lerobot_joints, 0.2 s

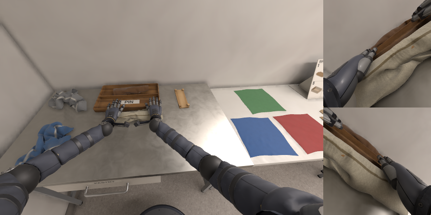R joints 34 -1 -46 60 -37 -43 70, 693 -5 846, 50 0 -87, 87 -1 50, 29, tips 55 104 74, 27 143 97, 4 153 102, -17 145 98, -40 123 85. L joints 43 35 -70 74 -19 -34 89, 695 218 846, 50 -1 -87, -87 1 -50, 29, tips 55 -104 74, 27 -143 97, 4 -153 102, -17 -142 101, -40 -122 86. Torso joints 768. Base. Head -6 46. Camera 126 -8 1482, 69 -7 -72, -10 -100 0
{"right_j1.pos": 33.8, "right_j2.pos": -0.7, "right_j3.pos": -46.2, "right_j4.pos": 60.2, "right_j5.pos": -36.8, "right_j6.pos": -43.0, "right_j7.pos": 70.1, "right_grip.pos": 30, "right_thumb_x.pos": 55.1, "right_thumb_y.pos": 104.1, "right_thumb_z.pos": 74.3, "right_index_x.pos": 26.8, "right_index_y.pos": 143.1, "right_index_z.pos": 96.8, "right_middle_x.pos": 4.4, "right_middle_y.pos": 153.2, "right_middle_z.pos": 102.1, "right_ring_x.pos": -17.3, "right_ring_y.pos": 145.0, "right_ring_z.pos": 97.7, "right_little_x.pos": -40.0, "right_little_y.pos": 122.8, "right_little_z.pos": 85.1, "left_j1.pos": 43.4, "left_j2.pos": 35.0, "left_j3.pos": -69.6, "left_j4.pos": 73.6, "left_j5.pos": -18.8, "left_j6.pos": -34.4, "left_j7.pos": 88.7, "left_grip.pos": 30, "left_thumb_x.pos": 55.4, "left_thumb_y.pos": -104.2, "left_thumb_z.pos": 74.2, "left_index_x.pos": 27.0, "left_index_y.pos": -143.5, "left_index_z.pos": 96.6, "left_middle_x.pos": 4.3, "left_middle_y.pos": -153.4, "left_middle_z.pos": 102.0, "left_ring_x.pos": -17.5, "left_ring_y.pos": -142.1, "left_ring_z.pos": 101.1, "left_little_x.pos": -39.8, "left_little_y.pos": -122.4, "left_little_z.pos": 85.6, "t1.pos": 768.4, "forward.pos": 0.0, "left.pos": 0.0, "turn_left.pos": 0.0, "pan.pos": -5.7, "tilt.pos": 45.9}

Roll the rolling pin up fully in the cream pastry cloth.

{"right_j1.pos": 33.9, "right_j2.pos": -0.9, "right_j3.pos": -46.3, "right_j4.pos": 59.2, "right_j5.pos": -37.5, "right_j6.pos": -42.7, "right_j7.pos": 70.7, "right_grip.pos": 30, "right_thumb_x.pos": 55.1, "right_thumb_y.pos": 105.0, "right_thumb_z.pos": 74.3, "right_index_x.pos": 26.7, "right_index_y.pos": 143.1, "right_index_z.pos": 96.7, "right_middle_x.pos": 4.4, "right_middle_y.pos": 153.3, "right_middle_z.pos": 102.3, "right_ring_x.pos": -17.2, "right_ring_y.pos": 145.0, "right_ring_z.pos": 97.8, "right_little_x.pos": -40.1, "right_little_y.pos": 122.8, "right_little_z.pos": 84.9, "left_j1.pos": 43.1, "left_j2.pos": 34.6, "left_j3.pos": -69.5, "left_j4.pos": 72.8, "left_j5.pos": -19.8, "left_j6.pos": -34.2, "left_j7.pos": 89.0, "left_grip.pos": 30, "left_thumb_x.pos": 55.8, "left_thumb_y.pos": -104.0, "left_thumb_z.pos": 74.2, "left_index_x.pos": 26.8, "left_index_y.pos": -142.7, "left_index_z.pos": 96.5, "left_middle_x.pos": 4.3, "left_middle_y.pos": -152.5, "left_middle_z.pos": 102.2, "left_ring_x.pos": -17.7, "left_ring_y.pos": -143.1, "left_ring_z.pos": 99.3, "left_little_x.pos": -39.9, "left_little_y.pos": -122.4, "left_little_z.pos": 85.6, "t1.pos": 767.7, "forward.pos": 0.0, "left.pos": 0.0, "turn_left.pos": 0.0, "pan.pos": -5.7, "tilt.pos": 46.0}
